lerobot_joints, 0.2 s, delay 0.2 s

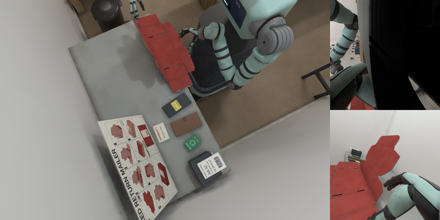R joints 26 37 16 104 124 -105 12, 478 -259 887, -10 54 -84, 68 65 34, 72, tips 13 -3 105, 18 81 106, 3 82 105. L joints 26 15 -66 135 22 -99 8, 300 -54 785, 63 6 -78, -6 100 4, 72, tips 13 3 105, 17 -82 105, 3 -82 105. Torso joints 178. Base. Camera 660 413 1772, -8 -16 -98, -90 44 0
{"right_j1.pos": 25.7, "right_j2.pos": 36.9, "right_j3.pos": 16.3, "right_j4.pos": 103.7, "right_j5.pos": 124.1, "right_j6.pos": -105.3, "right_j7.pos": 12.1, "right_grip.pos": 89, "right_thumb_x.pos": 12.8, "right_thumb_y.pos": -3.0, "right_thumb_z.pos": 104.7, "right_index_x.pos": 17.8, "right_index_y.pos": 81.1, "right_index_z.pos": 105.8, "right_middle_x.pos": 3.5, "right_middle_y.pos": 81.6, "right_middle_z.pos": 105.1, "left_j1.pos": 25.8, "left_j2.pos": 15.4, "left_j3.pos": -66.4, "left_j4.pos": 134.9, "left_j5.pos": 22.0, "left_j6.pos": -99.2, "left_j7.pos": 8.1, "left_grip.pos": 90, "left_thumb_x.pos": 12.5, "left_thumb_y.pos": 3.3, "left_thumb_z.pos": 104.7, "left_index_x.pos": 17.4, "left_index_y.pos": -81.5, "left_index_z.pos": 105.4, "left_middle_x.pos": 3.5, "left_middle_y.pos": -81.8, "left_middle_z.pos": 105.3, "t1.pos": 177.6, "forward.pos": 0.0, "left.pos": 0.0, "turn_left.pos": 0.0}

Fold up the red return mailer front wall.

{"right_j1.pos": 33.6, "right_j2.pos": 40.6, "right_j3.pos": 5.4, "right_j4.pos": 105.2, "right_j5.pos": 127.8, "right_j6.pos": -114.9, "right_j7.pos": 5.5, "right_grip.pos": 88, "right_thumb_x.pos": 12.9, "right_thumb_y.pos": -2.7, "right_thumb_z.pos": 104.7, "right_index_x.pos": 17.8, "right_index_y.pos": 81.2, "right_index_z.pos": 105.8, "right_middle_x.pos": 3.6, "right_middle_y.pos": 80.8, "right_middle_z.pos": 105.7, "left_j1.pos": 27.3, "left_j2.pos": 18.1, "left_j3.pos": -67.9, "left_j4.pos": 132.0, "left_j5.pos": 17.0, "left_j6.pos": -92.5, "left_j7.pos": 7.7, "left_grip.pos": 90, "left_thumb_x.pos": 12.6, "left_thumb_y.pos": 3.3, "left_thumb_z.pos": 104.7, "left_index_x.pos": 17.3, "left_index_y.pos": -81.6, "left_index_z.pos": 105.4, "left_middle_x.pos": 3.6, "left_middle_y.pos": -81.5, "left_middle_z.pos": 105.4, "t1.pos": 177.1, "forward.pos": 0.0, "left.pos": -0.2, "turn_left.pos": 0.0}
